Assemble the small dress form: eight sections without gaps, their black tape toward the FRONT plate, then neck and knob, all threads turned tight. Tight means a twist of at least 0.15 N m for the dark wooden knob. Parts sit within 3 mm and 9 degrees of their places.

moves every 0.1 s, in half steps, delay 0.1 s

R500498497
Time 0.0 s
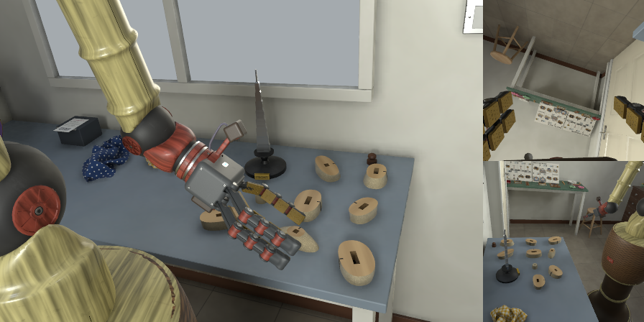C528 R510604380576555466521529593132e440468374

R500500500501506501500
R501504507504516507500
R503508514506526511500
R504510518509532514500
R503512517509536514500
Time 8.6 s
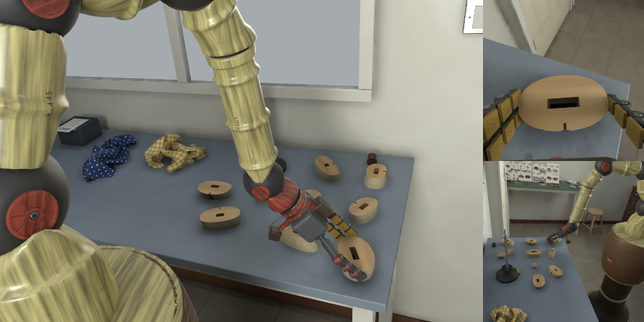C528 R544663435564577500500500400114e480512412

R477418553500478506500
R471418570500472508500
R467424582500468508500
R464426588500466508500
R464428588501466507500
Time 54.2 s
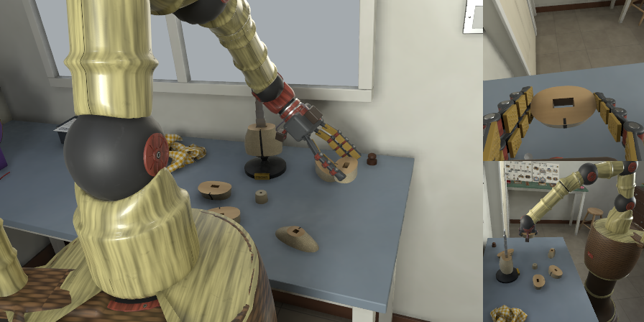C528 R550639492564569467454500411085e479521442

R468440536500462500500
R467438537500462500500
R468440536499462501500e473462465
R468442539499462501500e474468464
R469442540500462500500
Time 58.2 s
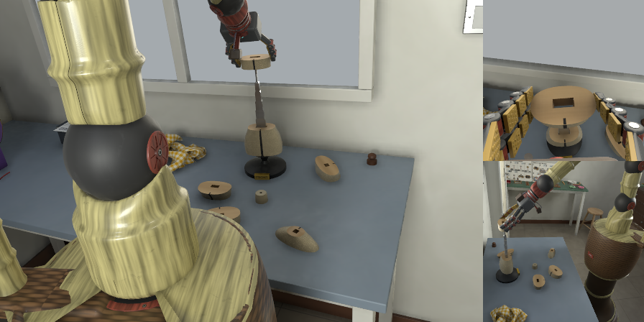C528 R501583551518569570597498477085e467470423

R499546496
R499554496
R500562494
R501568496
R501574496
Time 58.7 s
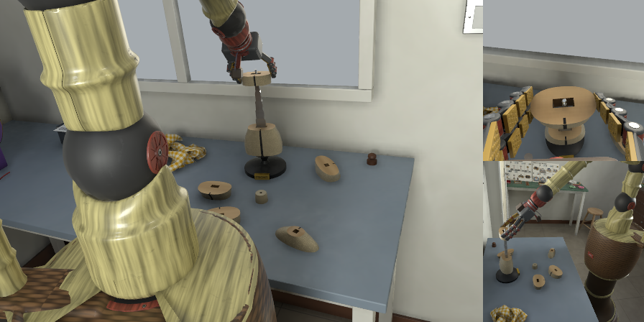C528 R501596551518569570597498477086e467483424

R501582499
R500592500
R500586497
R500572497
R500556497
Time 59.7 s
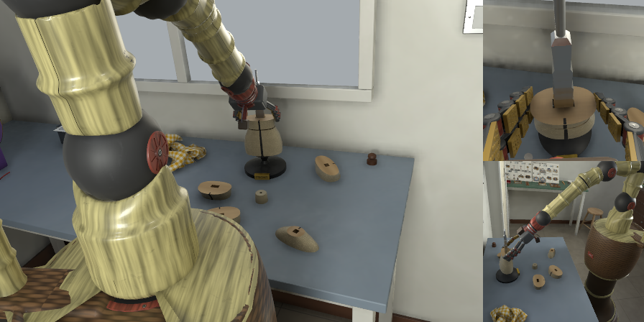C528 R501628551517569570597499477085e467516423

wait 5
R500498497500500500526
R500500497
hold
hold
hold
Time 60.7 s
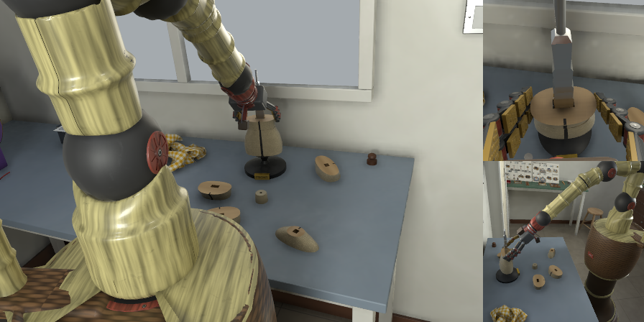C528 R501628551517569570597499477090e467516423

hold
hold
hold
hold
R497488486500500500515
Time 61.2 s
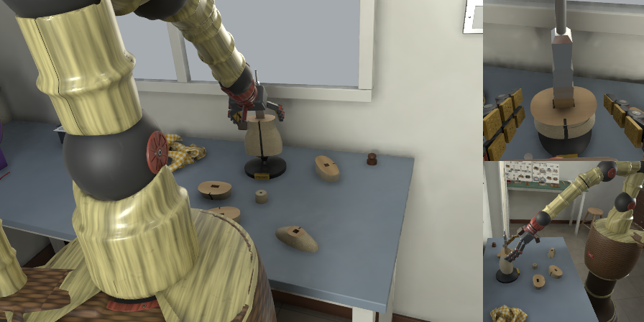C528 R501628551517569570597499477112e467516423

R493480476
R478480459499498504500
R461490443496496507500
R442512430492496509500
R431530427487496510500
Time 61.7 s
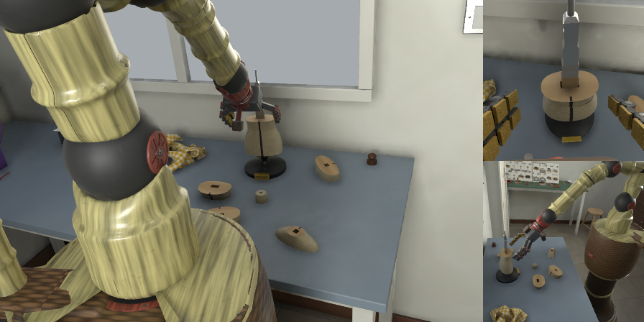C528 R495626542514571569598502479125e465510418

R423544425483498509500
R424544426480502506500
R434538436482504502500
R450530451486506500500
R461526462490506502500
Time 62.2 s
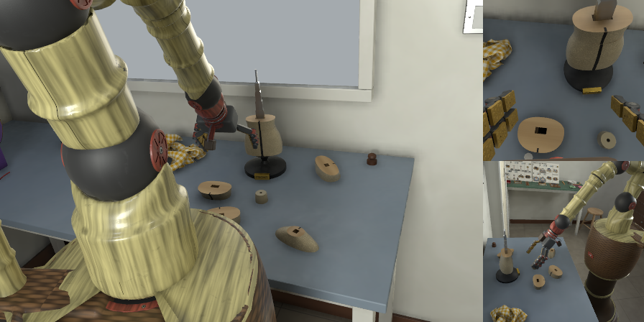C528 R477636524512580559597503477127e460505413

R466522467492504500500
R470522465494504500500e487496510
R474524466499504499500e490498510
R478508479504504499500
R480512478
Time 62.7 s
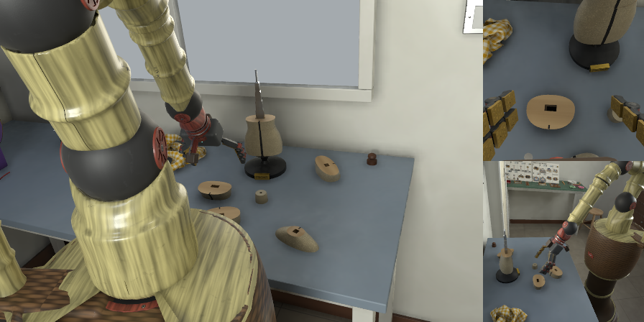C528 R469642517515582555596501473127e456505412

R480508480503504500500
R481510482504504499500
R480512480
R476520476506504497500
R471528475513506496500
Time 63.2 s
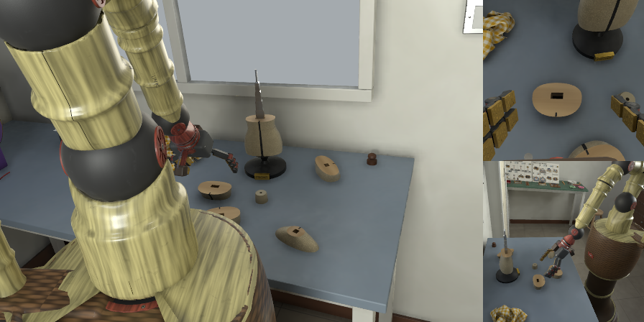C528 R464646512518581556595500470127e453505413

R476530485511506497500e482516530
R490524499507502498500e489518528
R500510506e496512518
Re499506507
hold
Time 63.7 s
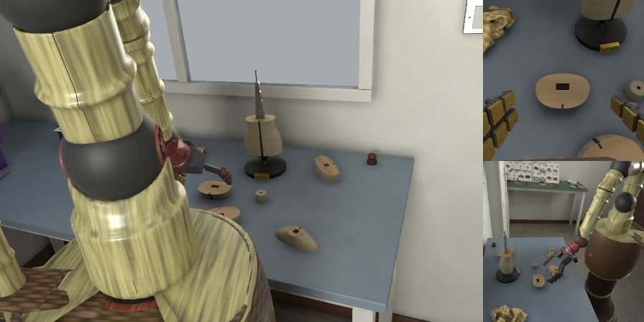C528 R460652510521577561594500467127e450508418

R501496496
hold
hold
hold
R504498499
hold
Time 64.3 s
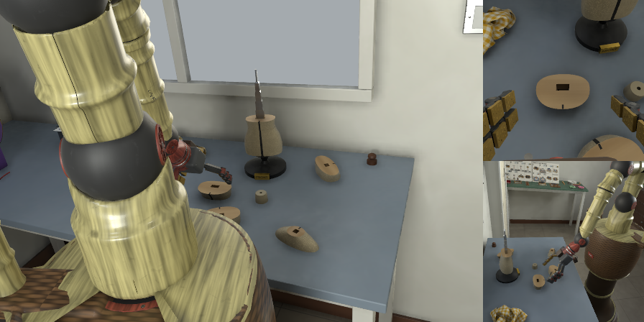C528 R460652510521577561594500467127e450508418

hold
hold
R502508507500504500500
R503520517500508500500
R506534528500508500500
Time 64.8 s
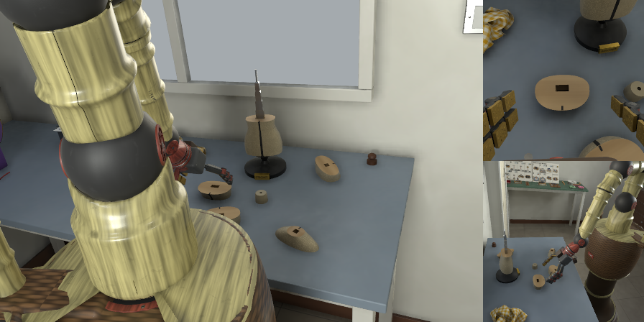C528 R460654511522577560594500465127e450508419

R509538534500506500500
R513538530
R514532525503502500460
R512524520503500500460
R507518513501500501460
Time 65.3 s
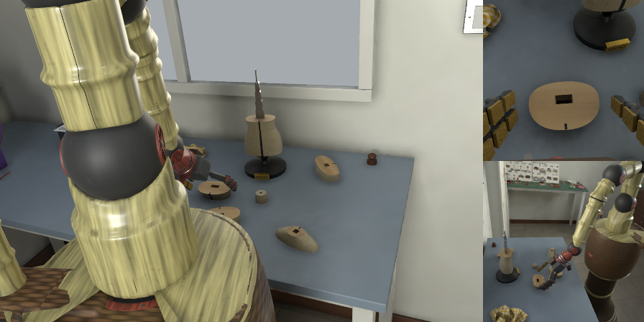C528 R462664520525576559592500461127e449518429

R504508507
hold
R501496499500498500460
R503496497500500500463
R503496497
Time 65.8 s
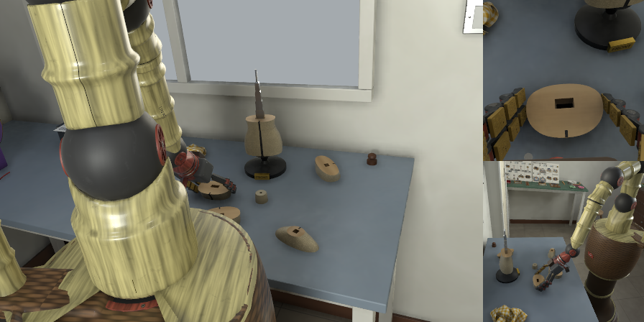C528 R463666521524577559592500462100e450521431

hold
R501494499
R501484499
R503468500500498500500
R506444503499494501500
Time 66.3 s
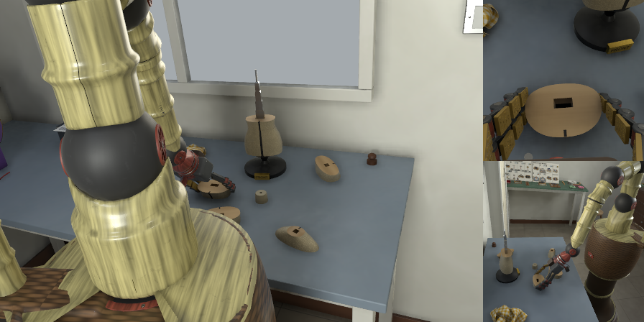C528 R463664521525577559592500461097e450520431

R511424505496490504500
R521406512492484506500
R531400519489478506500
R537396525490478507500
R540396525492480506500
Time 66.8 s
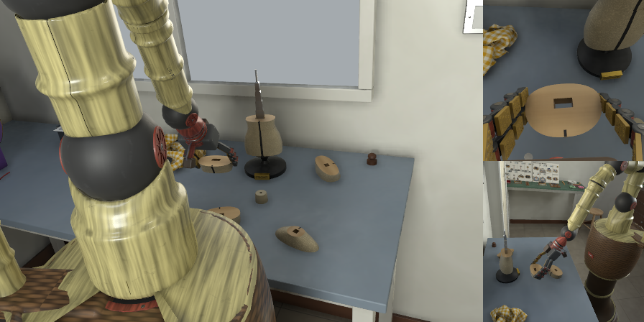C528 R468643525514580558597502475097e455505425

R540396525494486506500
R541396526499490504500e521444490
R543398528503496506500
R544398526506500503500
R544396526509504503500
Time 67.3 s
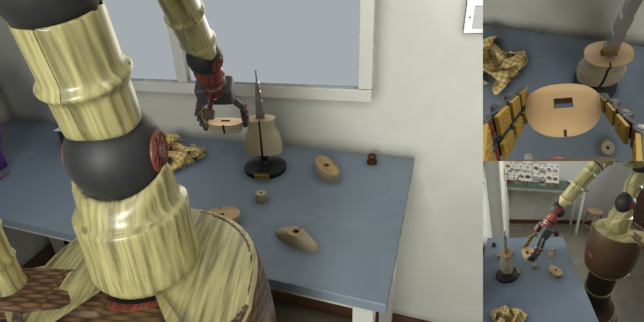C528 R478617532504582558599506484097e461490418

R544398526510506501500
R543396528508508500500
R543398528506508497500
R547408538506506494500
R553424546503506491500
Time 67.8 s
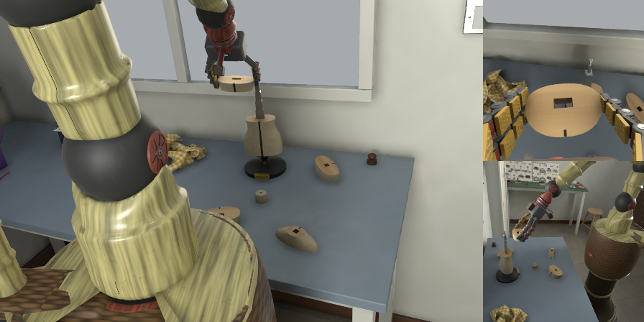C528 R488591539507578563598507479097e463478414

R556448549501504490500
R553472546501504490500
R540492533500502492500
R524500521500502494500
R511502505
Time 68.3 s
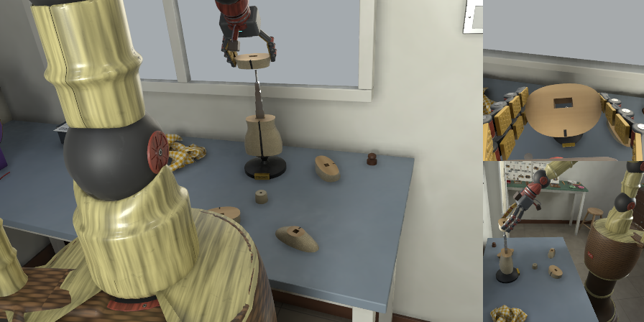C528 R501583551515577562597500477097e467473422

hold
hold
hold
R501510499500498500500
R500524497
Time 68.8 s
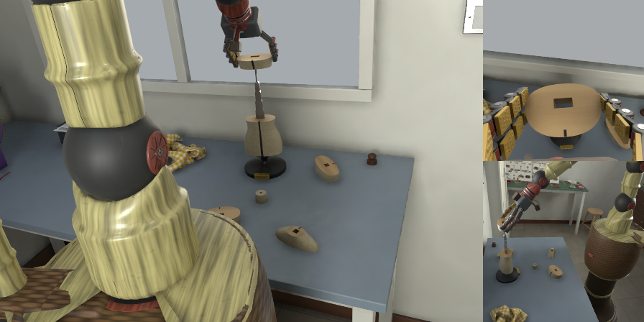C528 R501583552516577562597499476097e467474423

R500538497500498500500
R500542497
R501550496
R501554496
R500562497
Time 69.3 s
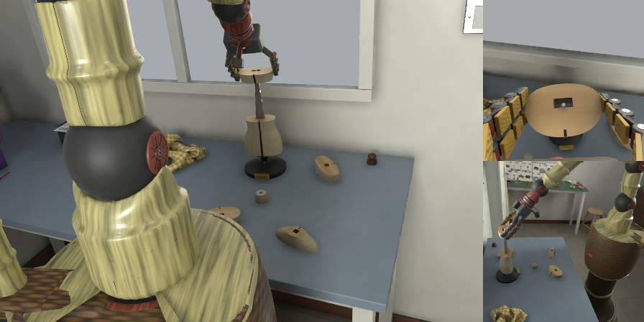C528 R501594552515577563597499477097e468478427

R500568497
R500574497
R501582499
R501570501
R501552499
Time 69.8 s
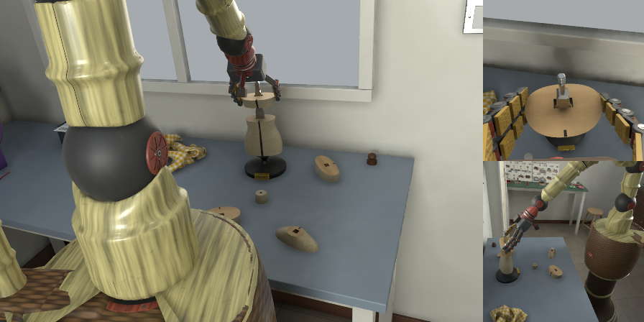C528 R501614551515577562597499477097e470491432

R500538497
R500524500
R500510500
hold
hold
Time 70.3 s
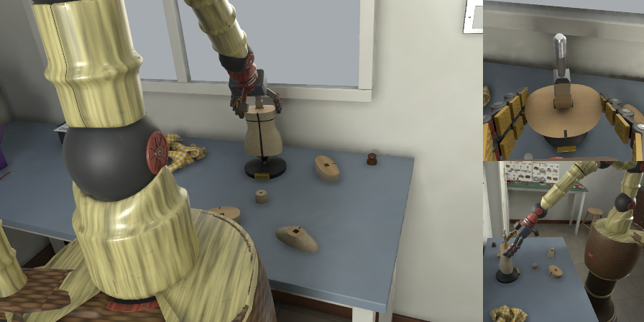C528 R501622551515577562597499477097e470500432

R503500500500498500526
R503502500
hold
hold
hold
hold
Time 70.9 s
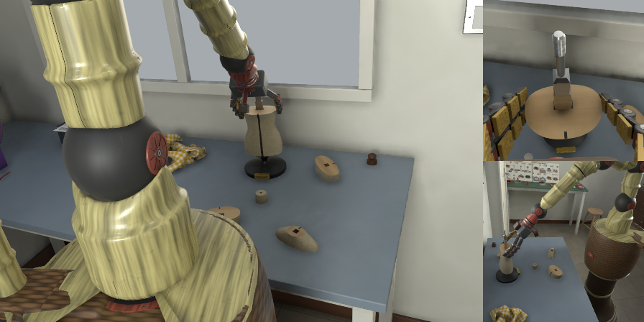C528 R501623552515577563598499478103e470502432

hold
hold
hold
hold
R497490489500502500500
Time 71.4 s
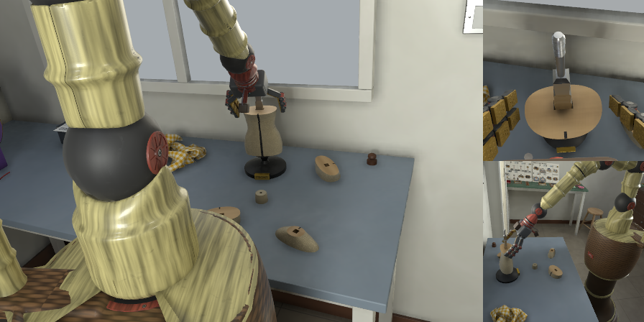C528 R501622552515577563598499478123e470501431

R493480476501504501500
R482476461501510501500
R472482445500516503474
R462500438499524501500
R458522434499532501500e474452541
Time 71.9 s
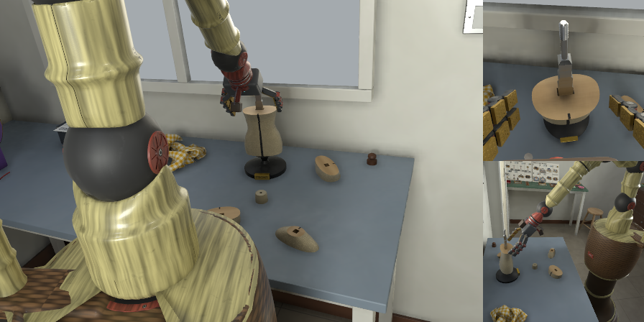C528 R498619545518576562596500472123e468490432

R454534430499536501500
R452530426499538501500
R452526426499538501500
R452528429499538501500
R452530431497536503500
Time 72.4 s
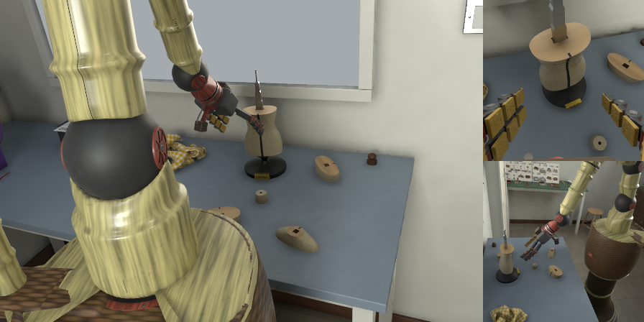C528 R486625527535577554582502443103e458482437

R454530433499536504500
R455532431500538503500
R455532431501538501500
R454532433500538503500
R452532434500536503500
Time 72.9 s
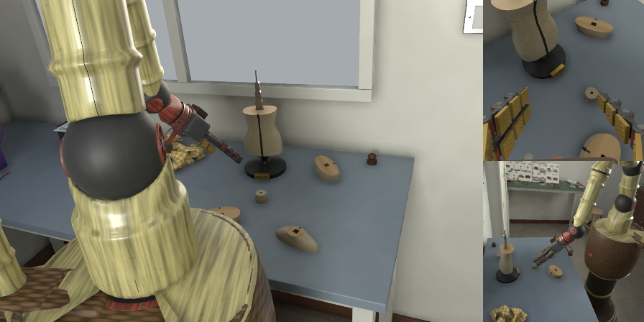C528 R474634510549578539559504419097e445484441

R454532433500536503500
R455532431500536503500
R455530434500536503500
R457530438501536501500
R467530448501530501500
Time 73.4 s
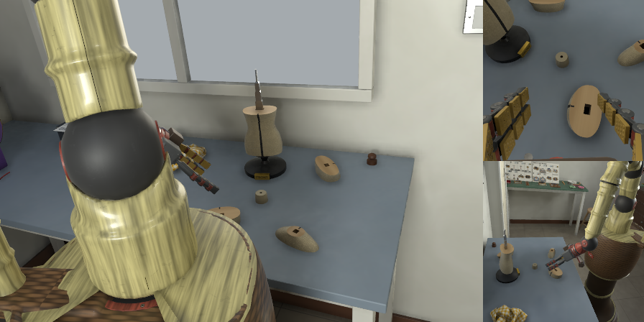C528 R461643493557579523529506405097e432490445

R480532458500524503500
R495528476500516503500
R505522489
R507510496501502501500
hold
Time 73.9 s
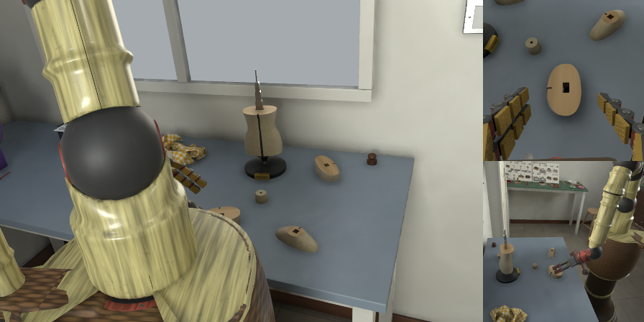C528 R457651484560579512511507401097e426496449

hold
hold
hold
R509510503500502500500
R516524507500504500500
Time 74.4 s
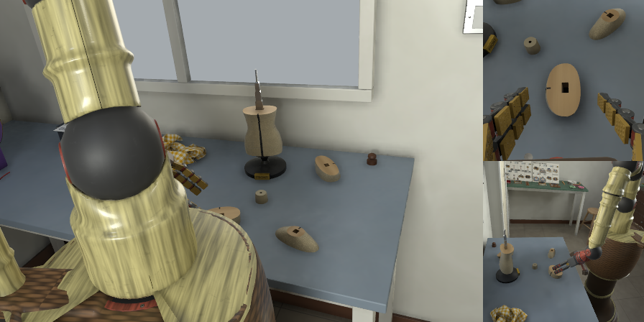C528 R457651484560579512511507401097e426496449

R526538508
R530540507500502500500
R531540502
R528534502501500501460
R524528501501500501460
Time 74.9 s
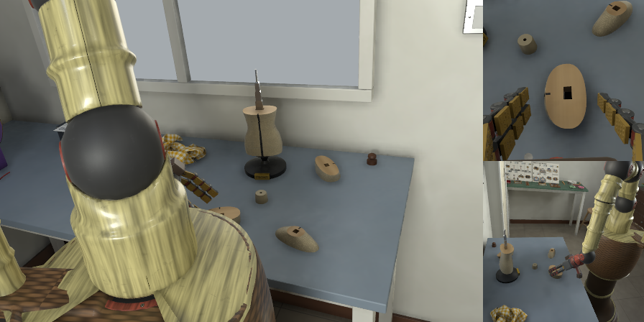C528 R463661486560579510508507401097e429505455

R517518500501500501460
R510508498
R504500499500500500460
R501498499500500500460
R501496499500500500464
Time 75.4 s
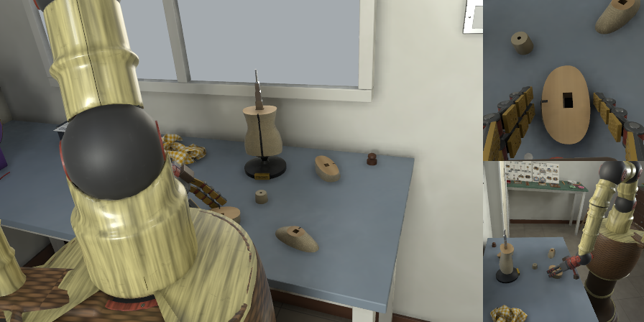C528 R467666487560580510508507401082e431509458

hold
hold
hold
hold
R501484499500498500500
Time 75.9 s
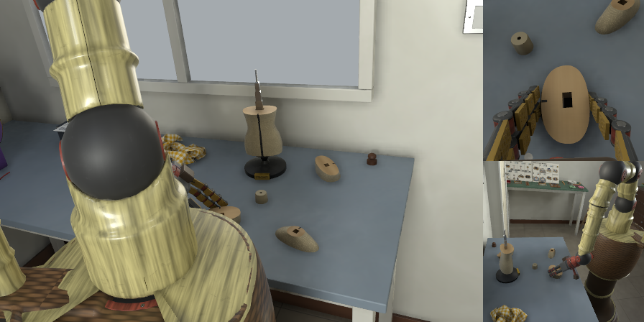C528 R467665487560580510508507401068e432509458

R501468501501496501500
R506444508500488503500
R510430513499480504500
R513428521499472507500
R517436525499466507500
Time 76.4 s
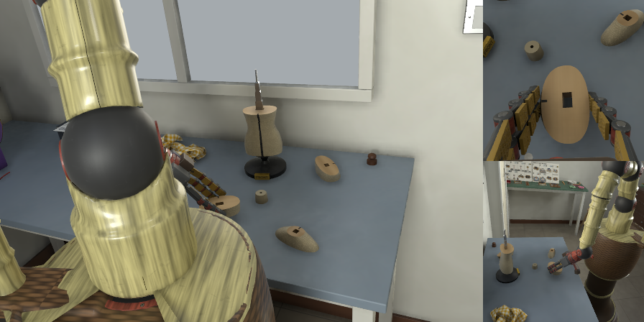C528 R467656489557581515516507402067e435499452

R517444528499462507500
R517450528497460506500
R516454527497460506500
R517456525499460504500
R517454525499462504500
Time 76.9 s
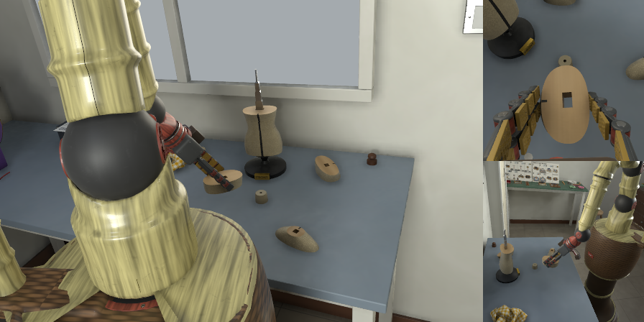C528 R471642496544584531548507413067e445485441

R516452524497462503500
R515450528497462503500
R516452527499460501500
R517454525499460501500
R517452525499460501500
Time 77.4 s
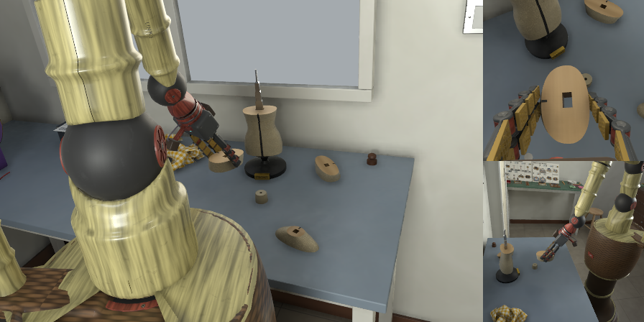C528 R475630503529586542576507435067e455476431

R516452527500462500500
R516452527500462500500
R516454527501460499500
R517456525501460499500
R517456522501462499500
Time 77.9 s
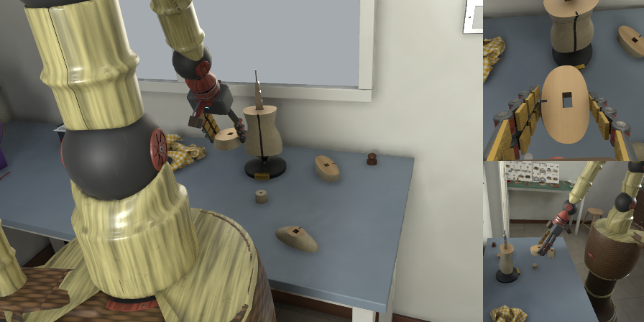C528 R479619511513586549594506466067e461473419

R519456524501462499500
R517456525504460499500e511528472
R516458527504460499500
R516456527503460500500
R516454527503462500500
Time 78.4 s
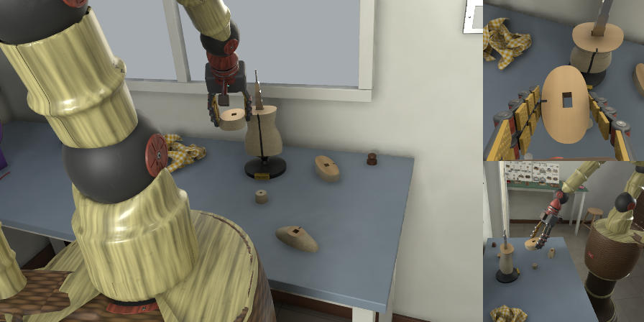C528 R483609517496585552600504501067e464480407

R516456524503462500500
R516454524506460500500
R514452522506460500500
R514452522504462501500
R514452522504462501500
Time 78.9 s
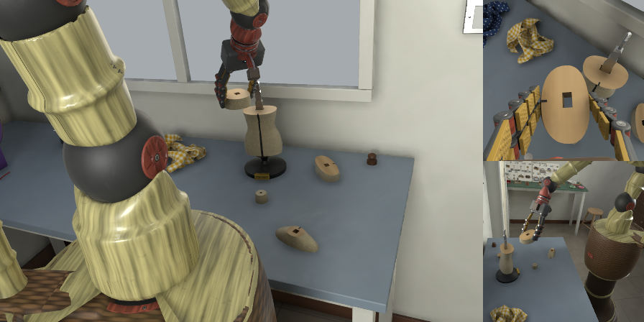C528 R487597524477584550593503537067e468482409

R516452524503460503500
R516456524503460503500
R516456527503460503500
R517462528503462503500
R519464529503462503500
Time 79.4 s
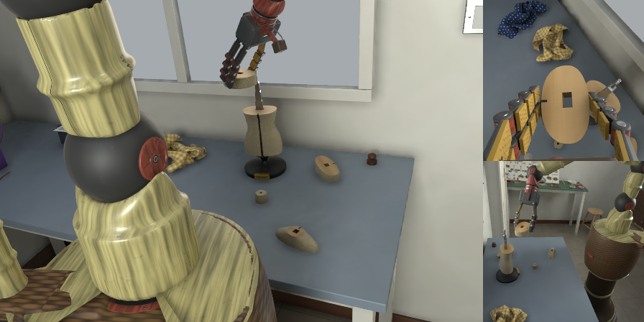C528 R491586531460582540574504567067e476485419

R520472531501460504500
R522480535501460504500
R526490539501462504500
R526496542501462504500
R526502542501464504500
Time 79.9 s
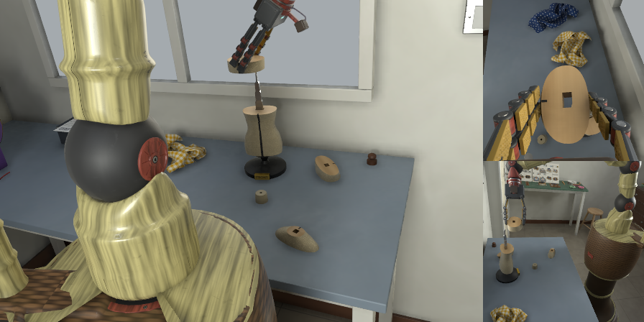C528 R496580540446581523545505589067e487494436

R525506538500468503500
R519510529500476503500
R512510517501484501500
R503506506
hold
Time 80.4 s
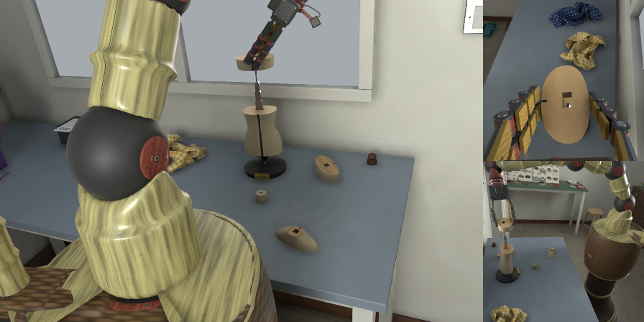C528 R503582550439579507520506598067e496509453

R496494496500500500500
hold
hold
hold
hold
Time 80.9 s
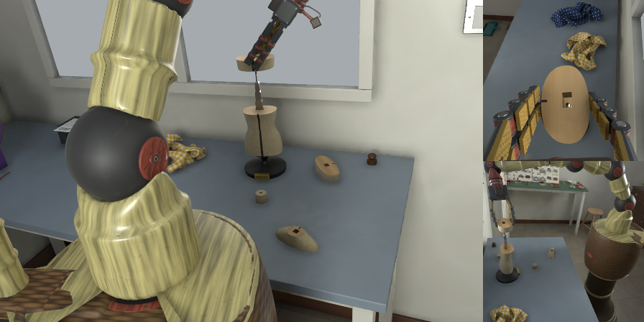C528 R503583550439579507520506598067e496510453

R496496496
R493494496
hold
R497496497
hold
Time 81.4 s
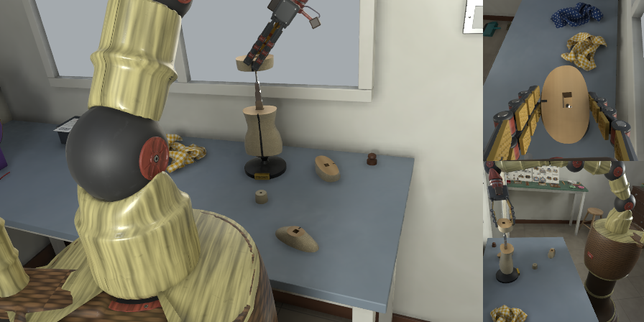C528 R502582550439579507520506598067e496510453

hold
R496510496
R496524493
R496538493
R499544496
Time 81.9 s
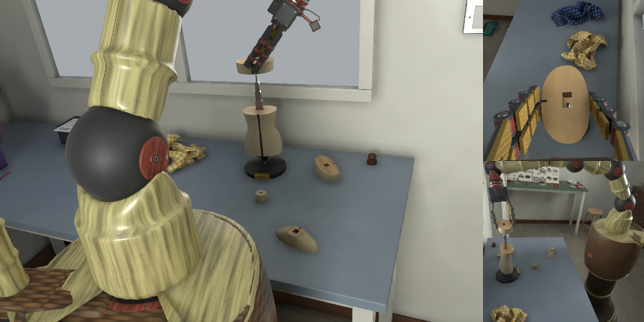C528 R502585549439579507520506598067e496511453

R497552497
R497556497
R497562497
R497566494
R497564497
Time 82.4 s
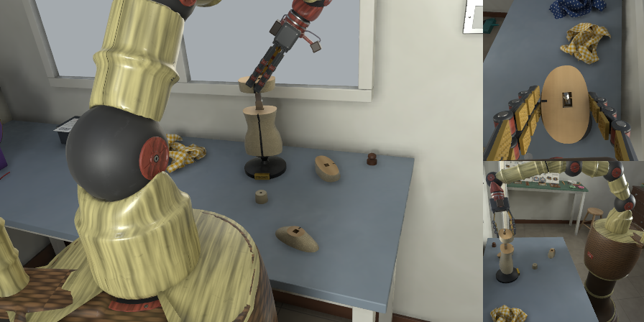C528 R502600549439579507519506598067e497516455

R499556496
R499542496
R496526496
R496510496
hold
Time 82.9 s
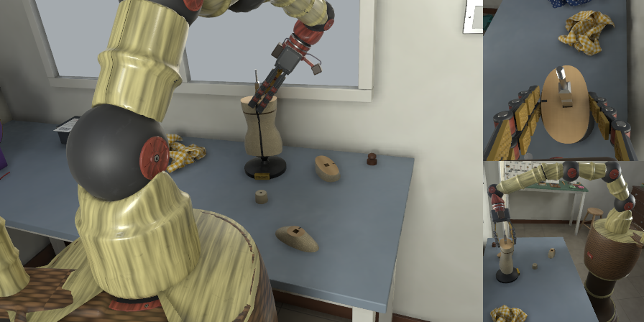C528 R502614550439579507520506598067e498523457

hold
R497500497500500500525
R497502497
hold
hold
hold
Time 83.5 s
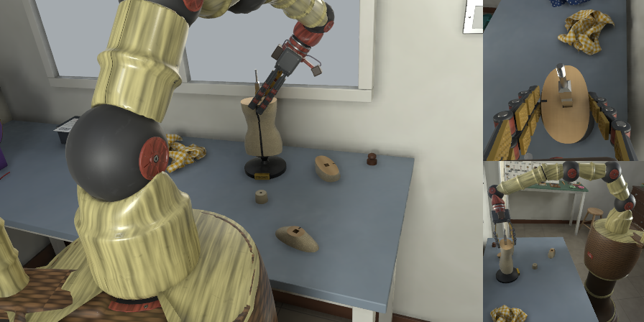C528 R502614550439579508520506598067e498523457

R497498497
hold
hold
hold
hold
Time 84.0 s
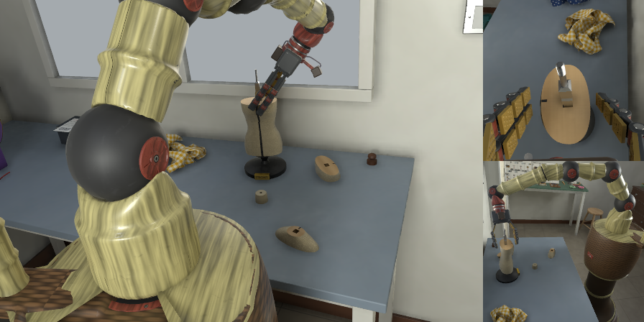C528 R502615549439579507520506598093e498523457

R507486496
R520474494500502500500
R541466487500512500500
R558470478501520501497
R563486469503530503500
